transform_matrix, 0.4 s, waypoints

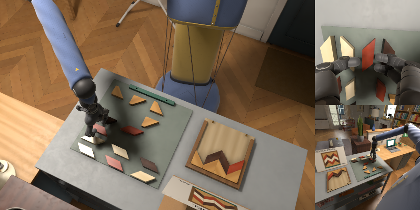R 739 -434 54, 1 0 -100, -97 25 -1, 35, tips 0 -30 159, 15 28 160, -15 28 160. Camera 1303 -51 1411, -48 -7 -88, -18 98 2
matrix: -0.253 -0.968 0.010 0.739 -0.968 0.253 -0.003 -0.434 0.001 -0.010 -1.000 0.054; gripper: 0.035; thumb: 0.000 -0.030 0.159; index: 0.015 0.028 0.160; middle: -0.015 0.028 0.160

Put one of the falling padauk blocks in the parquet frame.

matrix: -0.251 -0.968 0.010 0.736 -0.968 0.251 -0.003 -0.434 0.000 -0.010 -1.000 0.027; gripper: 0.036
